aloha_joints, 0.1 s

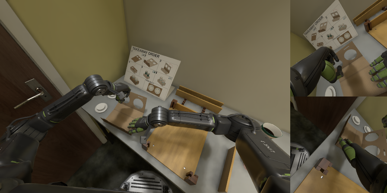R joints 60 23 -87 113 50 -70 27, 342 29 841, -10 -19 -98, 44 87 -21, 30, tips 56 104 74, 27 144 96, 4 153 102, -18 145 97, -40 121 88. L joints 46 45 -46 117 47 -75 30, 489 151 958, 6 -4 -100, -90 42 -7, 6, tips 18 -32 107, 18 -62 108, 6 -43 74, -10 -40 65, -21 -39 59. Torso joints 443. Base. Camera 103 7 1411, 67 5 -74, 8 -100 0
[0.804, 0.788, -0.799, 2.050, 0.814, -1.313, 0.527, 0.07, 0.018, -0.032, 0.107, 0.018, -0.062, 0.108, 0.006, -0.043, 0.074, -0.010, -0.040, 0.065, -0.021, -0.039, 0.059, 1.039, 0.403, -1.511, 1.971, 0.868, -1.226, 0.471, 0.31, 0.056, 0.104, 0.074, 0.027, 0.144, 0.096, 0.004, 0.153, 0.102, -0.018, 0.145, 0.097, -0.040, 0.121, 0.088, 0.443, 0.000, 0.000, 0.000]

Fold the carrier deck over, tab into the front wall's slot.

[0.954, 0.612, -0.865, 1.821, 0.853, -1.460, 0.487, 0.11, 0.018, -0.029, 0.107, 0.018, -0.064, 0.108, 0.006, -0.044, 0.074, -0.010, -0.040, 0.065, -0.021, -0.039, 0.059, 1.038, 0.402, -1.510, 1.972, 0.867, -1.227, 0.473, 0.31, 0.055, 0.103, 0.075, 0.026, 0.143, 0.097, 0.004, 0.153, 0.102, -0.018, 0.145, 0.097, -0.040, 0.123, 0.085, 0.443, 0.000, 0.000, 0.000]
